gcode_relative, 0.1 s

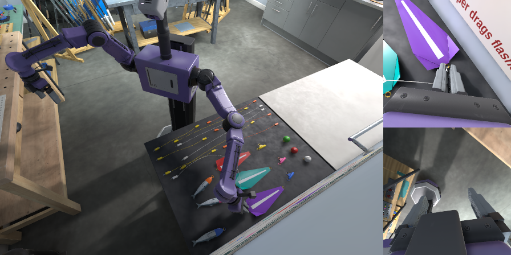R 483 -474 272, 0 1 -100, 0 -100 -1, 94. L 573 627 22, -5 60 -80, 99 10 2, 11. Base. Camera 844 453 934, -55 -21 -81, -36 93 1

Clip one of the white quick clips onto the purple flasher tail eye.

T2 G91 G1 X0.0 Y0.0 Z0.0 A0.0 B0.0 C0.0 S0.0
